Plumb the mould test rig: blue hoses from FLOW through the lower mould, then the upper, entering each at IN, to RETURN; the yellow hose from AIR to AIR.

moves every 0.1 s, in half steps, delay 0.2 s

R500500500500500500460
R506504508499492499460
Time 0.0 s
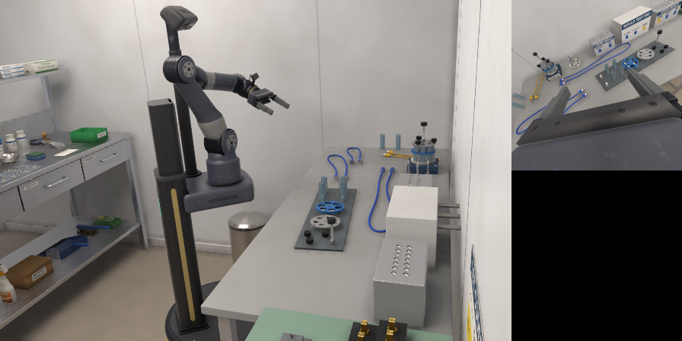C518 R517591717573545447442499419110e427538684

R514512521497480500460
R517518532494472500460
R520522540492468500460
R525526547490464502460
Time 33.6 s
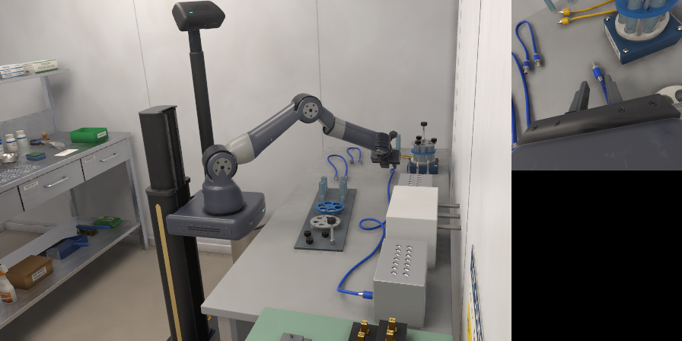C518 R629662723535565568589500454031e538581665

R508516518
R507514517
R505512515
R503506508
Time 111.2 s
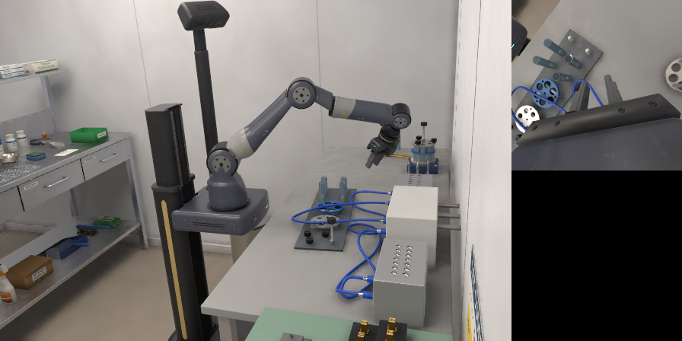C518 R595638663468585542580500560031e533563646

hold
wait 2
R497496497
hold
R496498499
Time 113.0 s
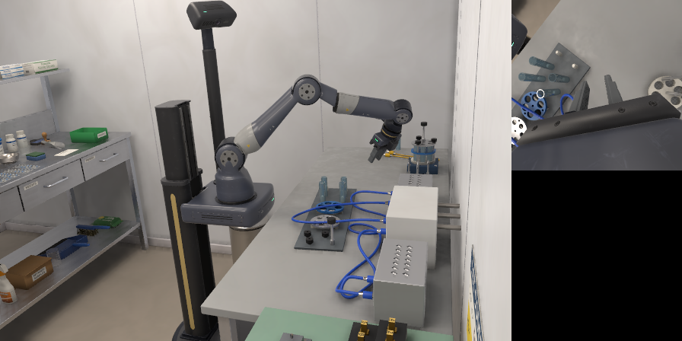C518 R602638680468585542580500560031e539563661

B501562499
B501566499
B501569499
B501570499
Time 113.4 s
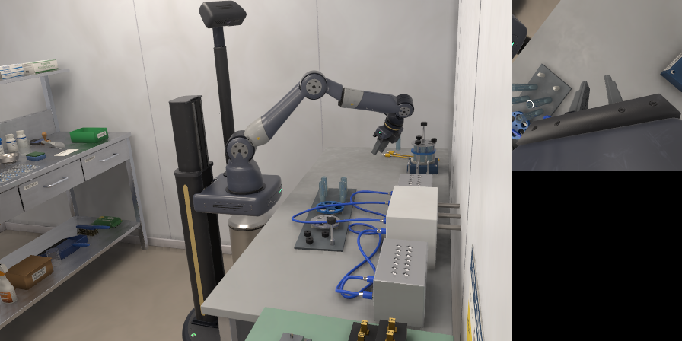C518 R611638704468585542580500560031e548563684

B501571499
R499498499 B501571500
B501570500
B501569499
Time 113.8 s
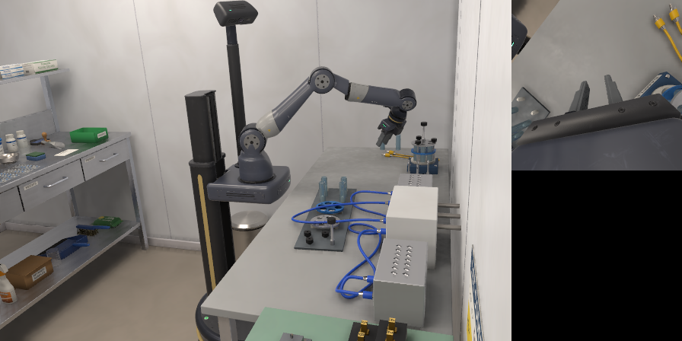C518 R622638733468585542580500560031e559563713

B501566499
B501562499
B500557499
B500552499
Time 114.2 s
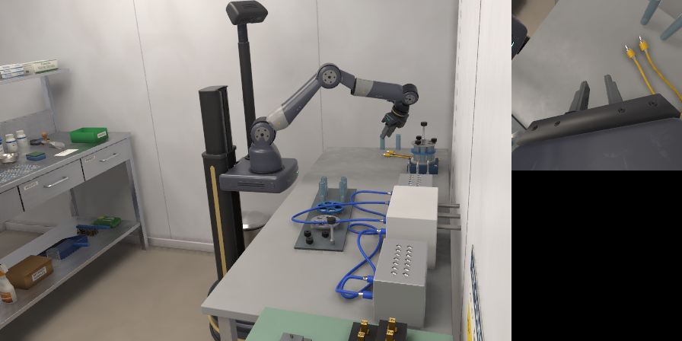C518 R633638760468585542580500560031e570563741

B500546500
B501540500
B501532500
B501525499
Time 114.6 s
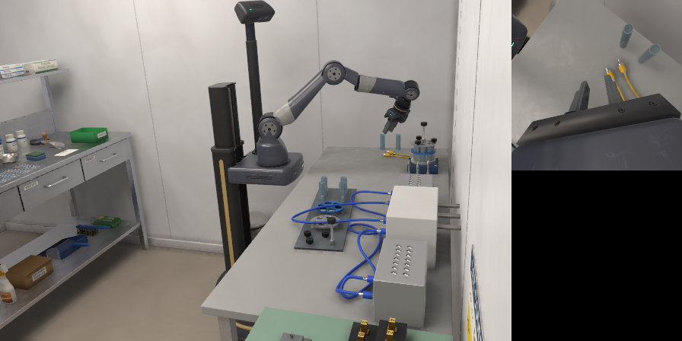C518 R640638781468585542580500560031e578563762

B500517499
B500509500
hold
hold
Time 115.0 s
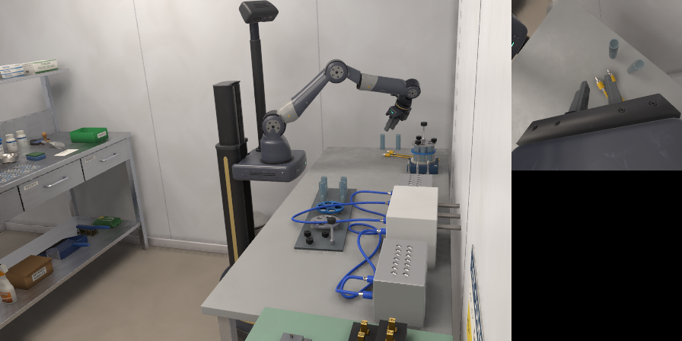C518 R644638789468585542580500560031e582563773

R507516501
R517538502
R530564503501498501500
R536576502
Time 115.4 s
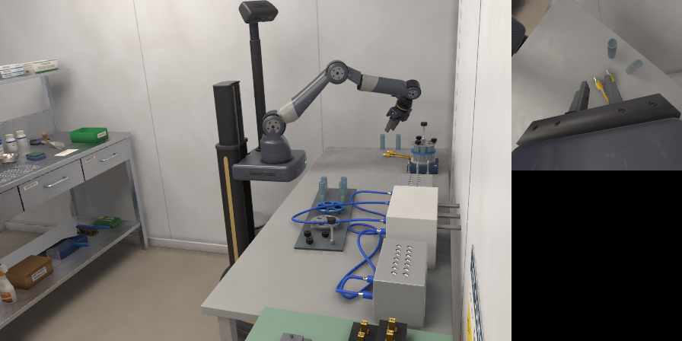C518 R645641790469585542580500560031e583564773

R530568503
R523548502499500499500
R511524499
hold
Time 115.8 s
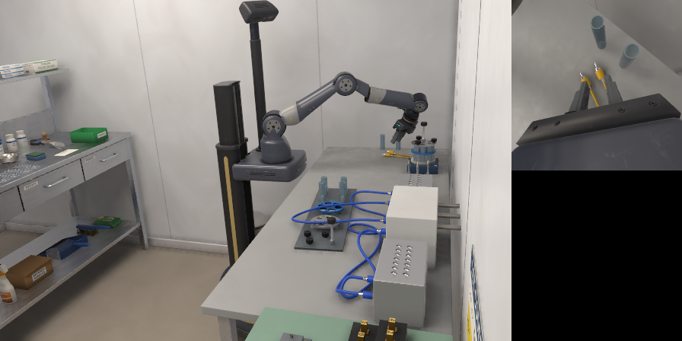C518 R653655790467584542580500561031e591577773

hold
hold
R490510505501498499500
R484524512
R482532516500498500500
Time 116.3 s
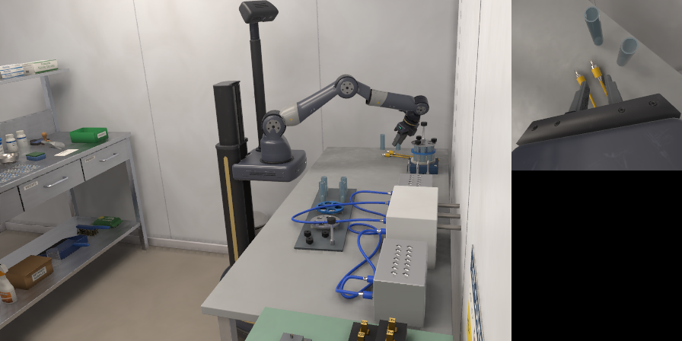C518 R654657790468585542580500561031e593581773

R482534516500496500500
R482530514
R485522511
R489518509
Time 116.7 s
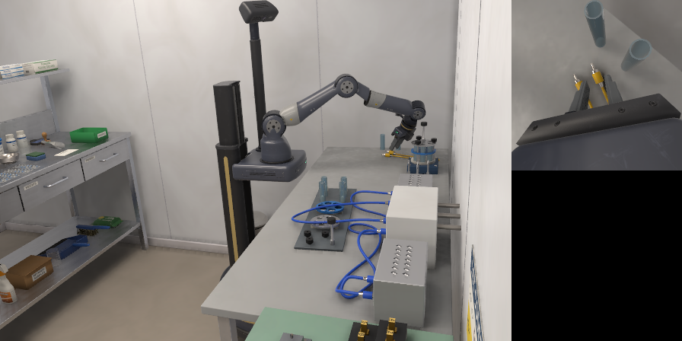C518 R650664793467585542578500562031e593580775

R492518509
R493510505
R496502502
hold
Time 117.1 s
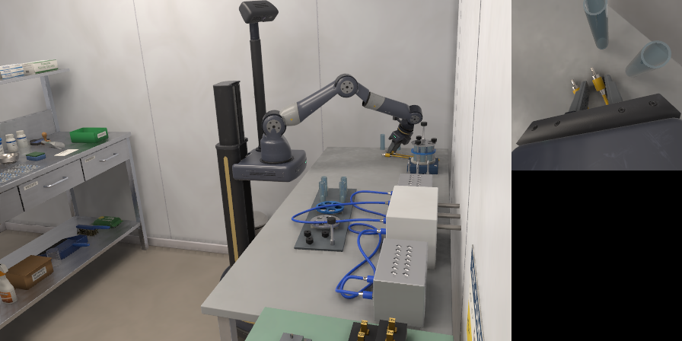C518 R648669796467585542578500563031e593580776

R499498499500500500469
hold
hold
hold
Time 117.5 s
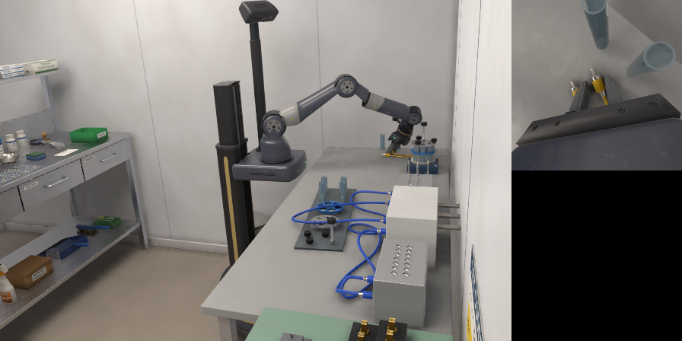C518 R648670796467585542578500563026e593580776

hold
hold
R497494500
R499476499
R497454497497500500500
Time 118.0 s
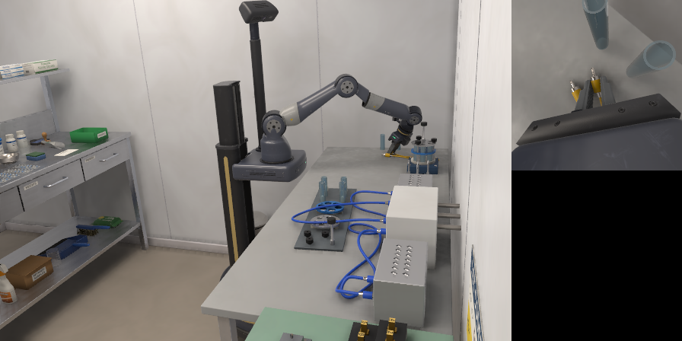C518 R648670796467585542578500563016e593580776

R497436489487504502500
R492428482478510504500
R492432476472514504500
R490440475468516503500
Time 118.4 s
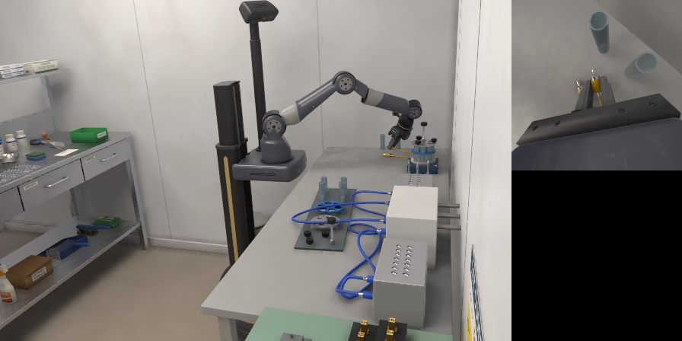C518 R648661795467586538579503562016e590575777

R492444474466516502500
R490444472466518502500
R490444472466520502500
R490446475467520500500
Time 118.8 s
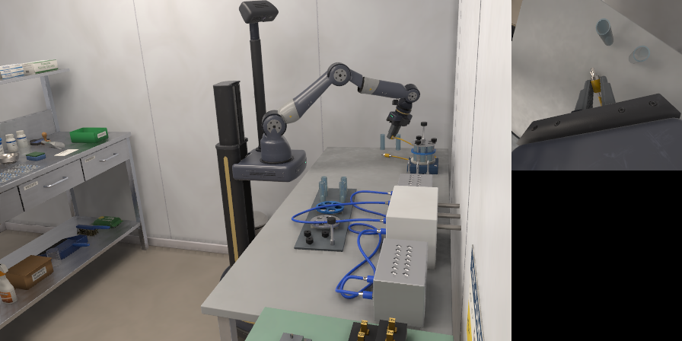C518 R646648790468592521585518550016e585566779

R490444475467520497500
R492446474469520496500
R492446476470520494500
R492446476470522494500
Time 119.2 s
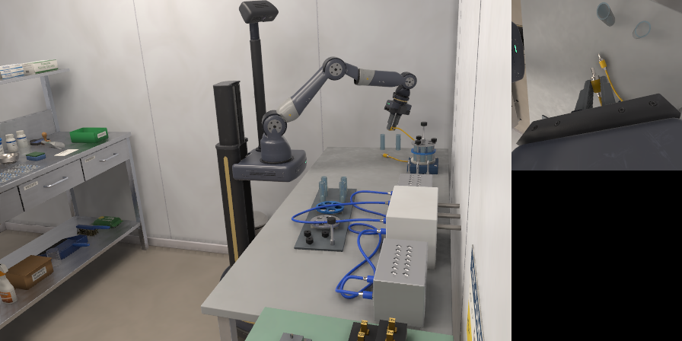C518 R645636784470595502591528530016e580560782

R490448475471522493500
R490448475471524490500
R490446475473524489500
R490442475475524489500
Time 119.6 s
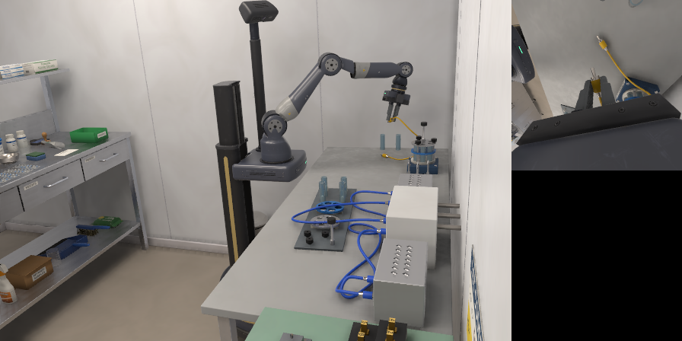C518 R644625779473595485596528508016e576555784

R489440474480526487500
R487434472482528484500
R483428471488528481500
R483424471493528478500
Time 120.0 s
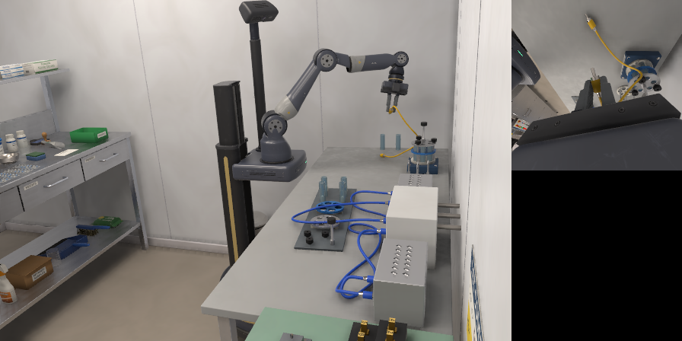C518 R642613774478594473597519485016e571550785

R482422473502528474500
R482422475507526474500
R479422476511522473500
R480426477516520474500
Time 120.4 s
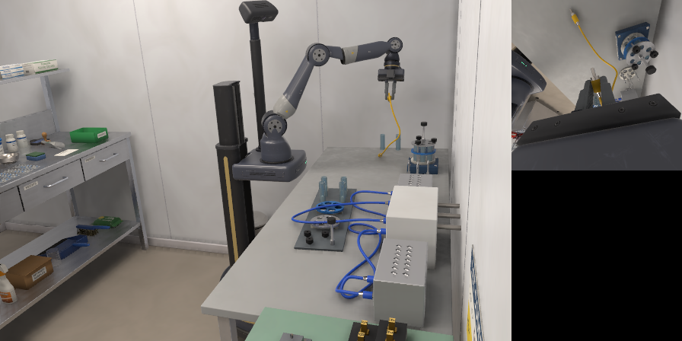C518 R639597768487595472593502464016e562543782

R481428480518518474500
R482428481521516473500
R479428481523514472500
R481430480523514472500
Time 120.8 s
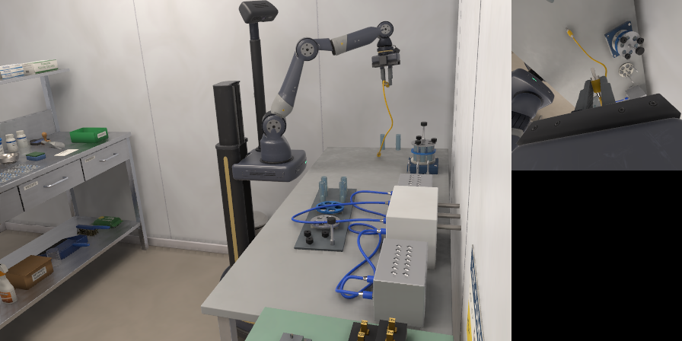C518 R635581763503599484585489449016e550536778

R478428480521516473500
R478428477518516474500
R472426472517516472500
R466424464517518472500
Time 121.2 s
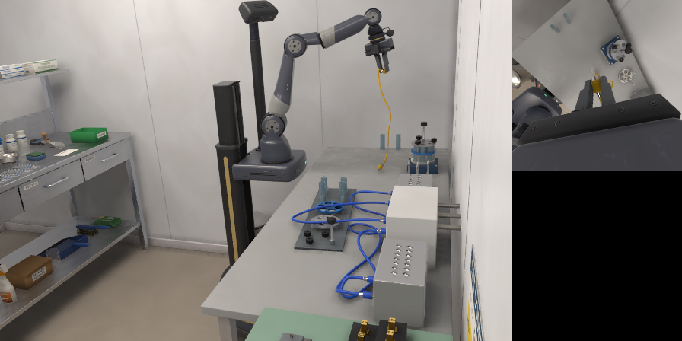C518 R631565759522597499575482437016e538532775

R457424455514522475500
R452424449510526477500
R446426440506528478500
R441432434500528482500
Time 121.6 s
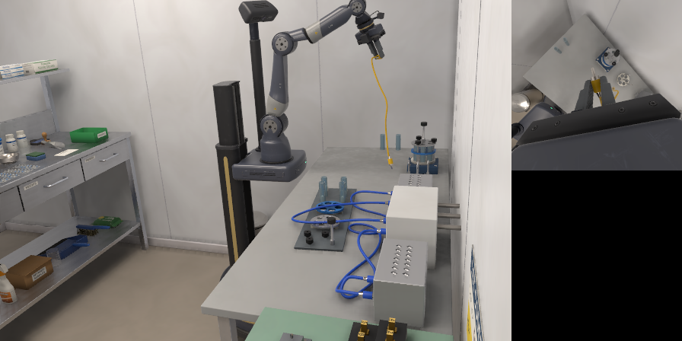C518 R624549752542591506561477424016e527529775

R437440427496530486500
R434448421494532492500
R429458417491534498500
R426466415487534502500
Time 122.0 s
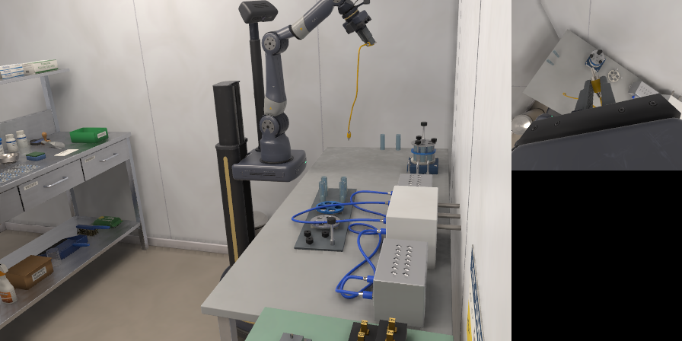C518 R612534738555584497540471413016e517527777

R428470413486536504500
R428472413488538505500
R426474412488538508500
R428474413489536509500
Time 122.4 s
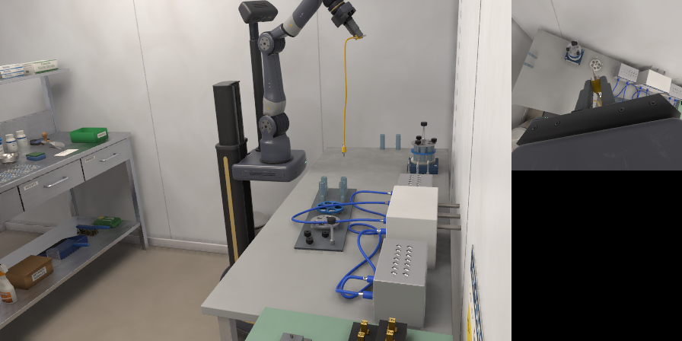C518 R596526719552582477516464408016e514527778

R428474413490536508500
R428474413489538506500
R428476413489538506500
R432476417490536505500
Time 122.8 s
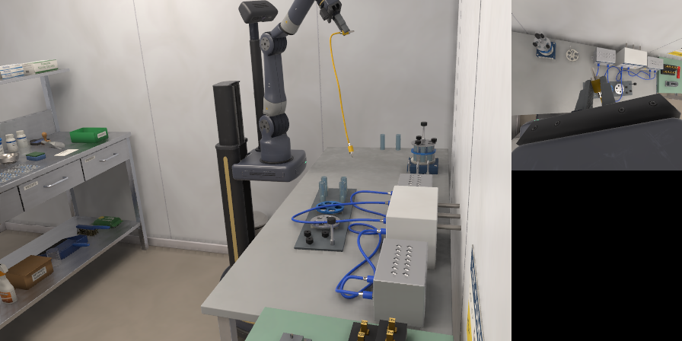C518 R581520701540582458493457410016e516527774

R446480432492530503500
R461486451493522505500
R477492474494512503500
hold
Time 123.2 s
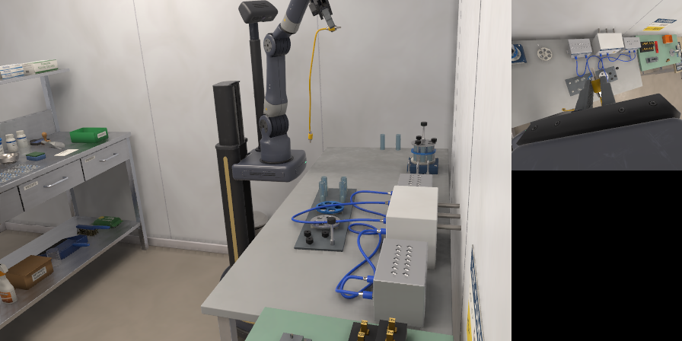C518 R566515684525579444472451418016e520529766

hold
hold
hold
hold
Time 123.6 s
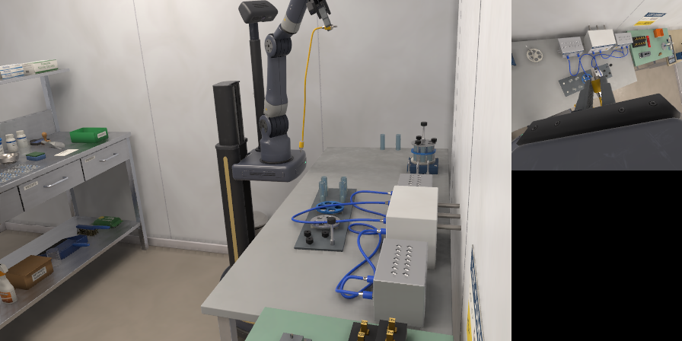C518 R563514680521578441468449420016e520529764

R501500501
hold
hold
R500500500
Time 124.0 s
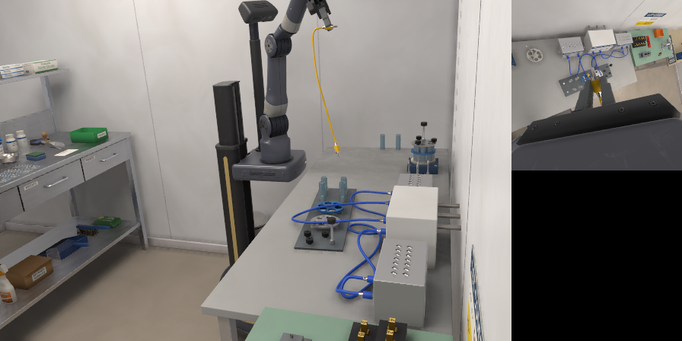C518 R564514680521578441468449420016e520529764

hold
hold
hold
hold
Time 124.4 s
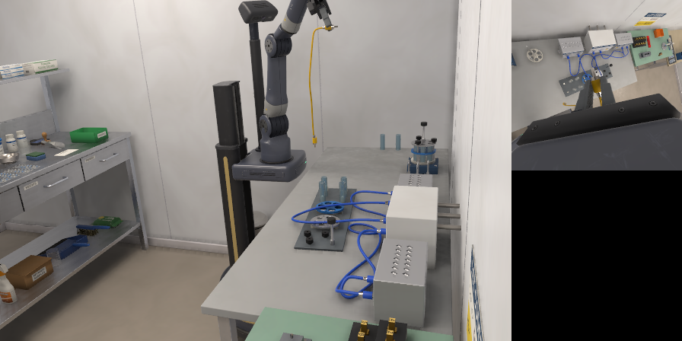C518 R564514680521578441468449420016e521529764

B500499500
B500494500
B500485500
B500477500
